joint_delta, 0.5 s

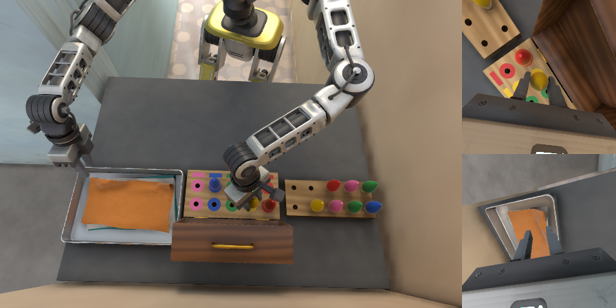R joints 69 20 -50 49 -126 80 -91, 660 -216 889, 31 10 -95, -89 -31 -32, 28. L joints 85 30 -95 68 -109 85 -77, 580 251 876, 14 28 -95, 89 -46 0, 34. Torso joints 392. Base. Camera 730 227 1561, -35 -11 -93, -35 94 2

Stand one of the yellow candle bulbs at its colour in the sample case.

L482495494489491480502498 B500500500
